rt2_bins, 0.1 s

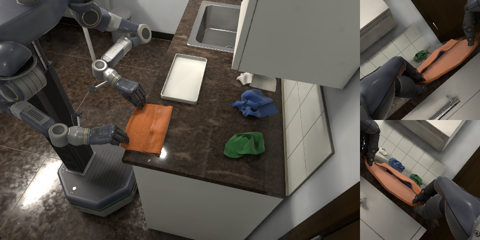R 348 -159 927, 64 22 -74, 70 24 67, 0, tips 14 37 125, 25 49 125, 5 50 127, -10 43 56, -22 42 51. L 347 21 928, 57 -19 -80, -76 24 -60, 0, tips 15 -38 125, 21 -53 126, 4 -49 126, -13 -48 122, -28 -49 109. Base. Camera 658 -655 1761, -11 61 -79, 97 23 3

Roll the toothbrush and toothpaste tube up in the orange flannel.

0 130 128 131 126 132 128 255 128 128 128 128 128 128 128 128 128 128 128 128 128 128 128 130 128 131 129 130 128 255 128 128 128 128 128 128 128 128 128 128 128 128 128 128 128 128 128 128
